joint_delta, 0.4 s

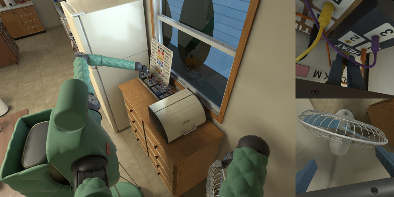R joints -18 125 26 117 122 -78 38, 622 -393 429, 0 0 -100, 0 100 0, 110. L joints 42 97 -66 98 48 -36 68, 634 900 95, 56 41 -72, -60 80 -1, 10. Torso joints 732. Base. Camera 279 -584 1142, 15 72 -68, 95 -29 -9

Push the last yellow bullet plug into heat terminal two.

L496495495496491505509490 B500500500
